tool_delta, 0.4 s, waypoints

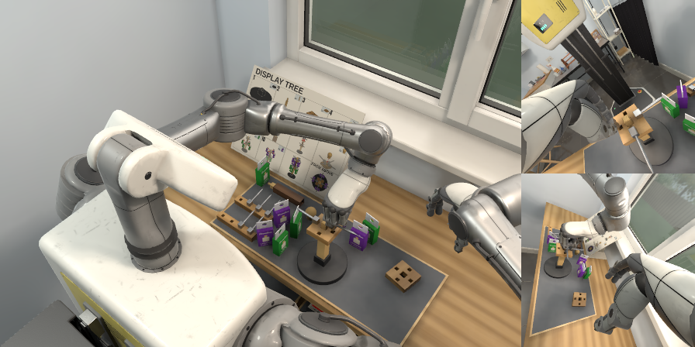R 345 840 634, 0 100 0, -19 0 98, 81, tips 11 2 134, 26 100 135, 7 100 135, -11 44 71. L 138 972 765, -2 100 -2, 64 3 77, 2, tips 16 -38 134, 17 -63 135, 7 -48 68, -11 -47 60. Base. Camera 1192, -3 72 69, 100 5 0

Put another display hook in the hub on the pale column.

R501501500500500500501t500499500i500500500m500500500r499500499 L502499500500500499498t500488496i502513496m500500500r500501501 B500501500
